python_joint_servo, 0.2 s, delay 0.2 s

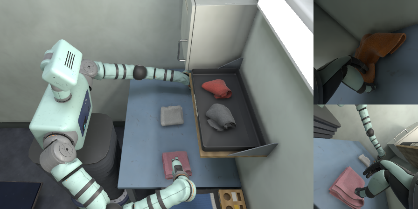R joints 48 46 -18 80 136 -106 -32, 524 -202 126, -1 27 -96, -4 96 27, 40, tips 13 13 104, 18 65 105, 3 66 105. L joints 65 36 -38 36 42 -81 98, 683 432 14, 3 5 -100, -50 -86 -6, 37, tips 12 -14 104, 18 -64 105, 3 -64 105. Torso joints 226. Base. Camera 464 -589 1072, -2 63 -77, 100 0 -2
right.servo_j([0.845, 0.795, -0.311, 1.397, 2.377, -1.852, -0.559])
right.gripper.move(0.040)
right.move_thumb(0.013, 0.013, 0.104)
right.move_index(0.018, 0.065, 0.105)
right.move_middle(0.003, 0.066, 0.105)
left.servo_j([1.133, 0.636, -0.656, 0.631, 0.739, -1.415, 1.708])
left.gripper.move(0.037)
left.move_thumb(0.012, -0.014, 0.104)
left.move_index(0.018, -0.064, 0.105)
left.move_middle(0.003, -0.064, 0.105)
torso.move(0.226)
base.move(0.000, 0.000, 0.000)

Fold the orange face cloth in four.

right.servo_j([0.847, 0.795, -0.312, 1.395, 2.377, -1.853, -0.559])
right.move_index(0.018, 0.066, 0.105)
left.servo_j([1.131, 0.633, -0.656, 0.630, 0.738, -1.413, 1.710])
left.gripper.move(0.027)
left.move_thumb(0.012, -0.019, 0.104)
left.move_index(0.018, -0.058, 0.106)
left.move_middle(0.003, -0.059, 0.105)
